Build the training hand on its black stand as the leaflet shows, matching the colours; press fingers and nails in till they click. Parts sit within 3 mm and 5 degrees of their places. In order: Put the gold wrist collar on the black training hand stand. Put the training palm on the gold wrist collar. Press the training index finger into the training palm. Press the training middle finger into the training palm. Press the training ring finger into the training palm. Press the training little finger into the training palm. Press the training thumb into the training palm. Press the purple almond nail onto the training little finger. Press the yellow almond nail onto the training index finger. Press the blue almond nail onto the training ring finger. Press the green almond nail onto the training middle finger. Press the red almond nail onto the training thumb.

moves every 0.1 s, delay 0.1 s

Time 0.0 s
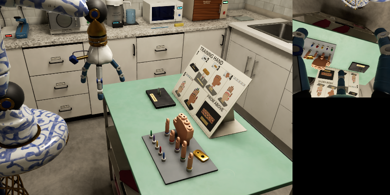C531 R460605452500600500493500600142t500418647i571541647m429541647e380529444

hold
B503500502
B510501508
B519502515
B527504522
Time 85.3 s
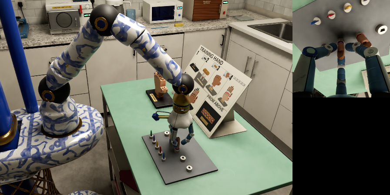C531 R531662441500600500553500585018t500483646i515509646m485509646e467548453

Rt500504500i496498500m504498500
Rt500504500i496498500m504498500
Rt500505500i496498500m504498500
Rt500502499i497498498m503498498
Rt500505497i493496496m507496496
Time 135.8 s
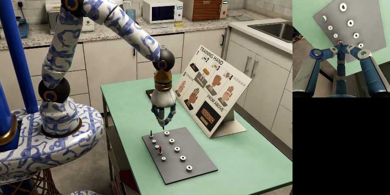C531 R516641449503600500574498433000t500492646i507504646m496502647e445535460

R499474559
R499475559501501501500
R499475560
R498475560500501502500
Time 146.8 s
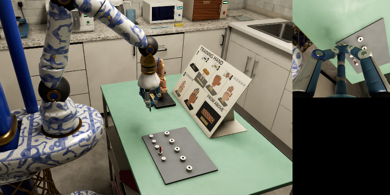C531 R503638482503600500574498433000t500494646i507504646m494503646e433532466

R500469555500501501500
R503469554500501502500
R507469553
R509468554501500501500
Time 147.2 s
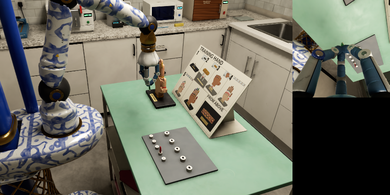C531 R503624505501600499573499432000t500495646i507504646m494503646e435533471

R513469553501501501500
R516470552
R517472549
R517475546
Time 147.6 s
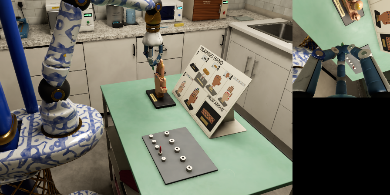C531 R508612524500600500573500431000t500495646i507504646m494503646e442536478

R515481538
R513488531
R509496521
R506504513
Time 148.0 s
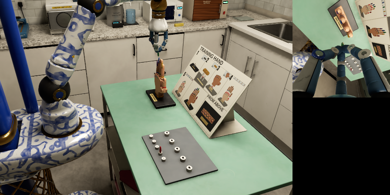C531 R515603542500600500573500431000t500495646i507504646m494503646e453545490

R503510506
R502514502t500505497m507497496
hold
R500503499
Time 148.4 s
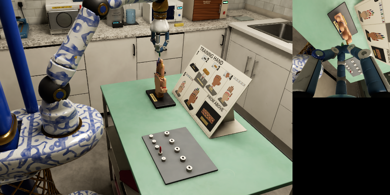C531 R516607544500600500573500431000t500495646i507504646m494503646e454546491

hold
hold
R500503502500504500500e504501499
R500506504500507500500
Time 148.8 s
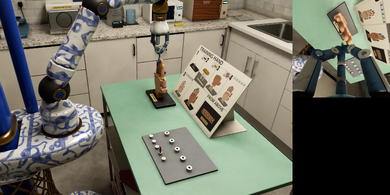C531 R516608544500600500573500431000t500495646i507504646m494503646e454546491

R502508503500506500500
R503508502
R503507501
R503506501
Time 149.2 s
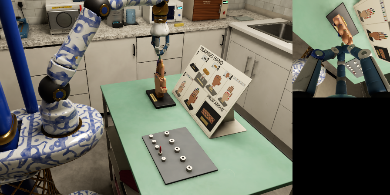C531 R516611545500600500568500426000t500495646i507504646m494503646e455547491

R502504500
R501503500
R500503499
R500503499
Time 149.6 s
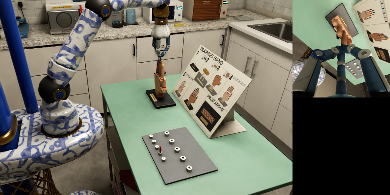C531 R517613546500600500568500426000t500495646i507504646m494503646e456547492

R501503499
R501503499
hold
R500500500
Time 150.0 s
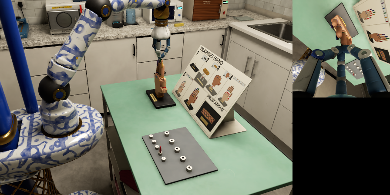C531 R517615545500600500568500426000t500495646i507504646m494503646e456547491

hold
hold
R500503500t501506497i489493493m509497495
R500506500t501508496i486492491m512495493
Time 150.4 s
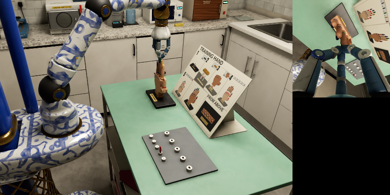C531 R517615545500600500568500426000t500495646i507504646m494503646e456547491

R500507500t501508495m513494492
R500507500t501508496
R501509500t501508496m512495493
R501511500t501508496
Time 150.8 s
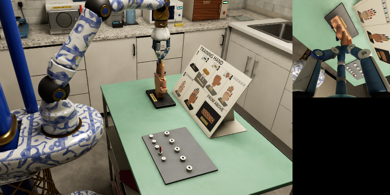C531 R517616545501600500568500426000t500495645i507504646m494503645e456547491

R501511500t500509495m512493492
R501510500
R501505500
R501500500
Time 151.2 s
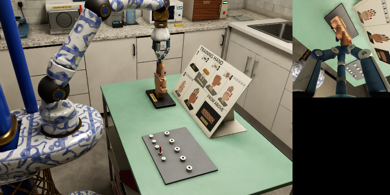C531 R517616545501600501568500426000t500495645i507504645m494504645e456547491

R501497500
R500494500
hold
Ri485491491m512496494
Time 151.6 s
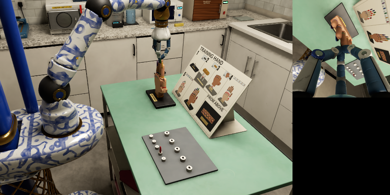C531 R518615545500600500568500426000t500495645i507504646m494502645e456548492

R500498499m512496493
Ri485491490
hold
Rt500507496i488493492m510497494
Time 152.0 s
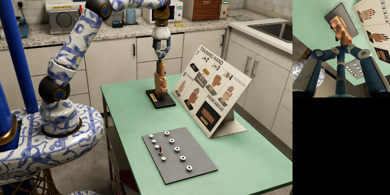C531 R518615545500600500568500426000t500495645i507504647m495502645e456547491

R500501500t500503499i495497497m504499498
R500503500t500499500i501500500m499500500
Rt500499500i501500500m499501500
Rt500498500i501501500m498501500
Rt500498500i501501500m498502500
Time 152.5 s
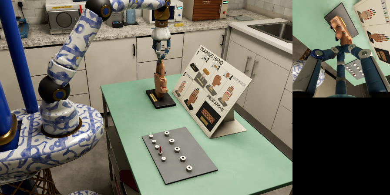C531 R517615545500600500568500426000t500494646i509505647m493502646e456547492

R500499500t500495500i504502499m496503500
R500493500t500493500m495504500
R500487499t500494501i503502500m496503501
R499487494t500496501
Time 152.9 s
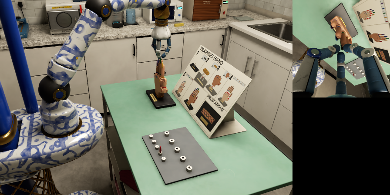C531 R518614545500600500568500426010t500488646i512507646m489506646e456547492

R499492487m498501501
R499500473m499501500
R499508460
R498514449500499500500
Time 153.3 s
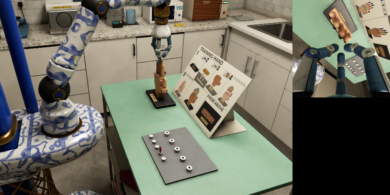C531 R517612535500600500568500426014t500485647i513508647m487507646e452543485

R498518441
R498521438500499500500
R498522437499498500500
R498522439499498500500
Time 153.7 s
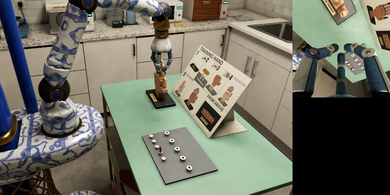C531 R516620513501600501569500427014t500485647i513508647m487507646e447537476

R498522438499498500500
R498522437500498500500
R498522438500497499500
R498522439
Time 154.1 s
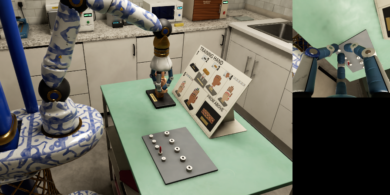C531 R515631483502600501572500430014t500485647i513508647m487507646e442534466

R498522439499498500500
R498523438499498500500
R498524438499498499500
R498526441
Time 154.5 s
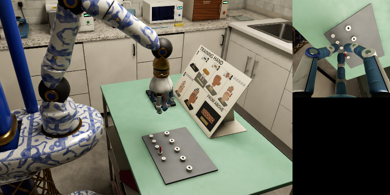C531 R514639460502600501574499432014t500485647i513508647m487507646e443534462

R498529446
R499533457500499500500
R499534470
R500528485
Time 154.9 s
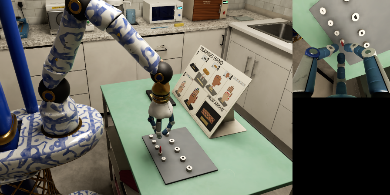C531 R513652440502600502575500433014t500485647i513508647m487507646e450537456

R500521495
R500512499
hold
hold
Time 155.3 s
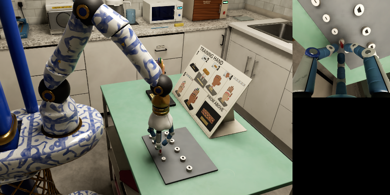C531 R513660437502600501575499433014t500485647i513508647m487507646e456540453

hold
R500505500t500505500i496497500m504498500
R500510500499501499500
R500508500t500505500i495497500
Rt500505500i495497500m504498500
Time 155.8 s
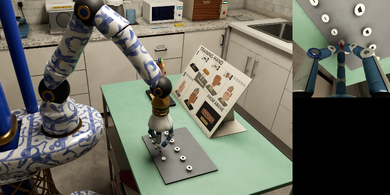C531 R513662437503600500574498433008t500489647i511506647m489506646e457541453

R500500500t500505500i495497500m504498500
Rt500501500i497498500
Rt500502499i498499499m501500500
Rt500505497i493496496m504497497
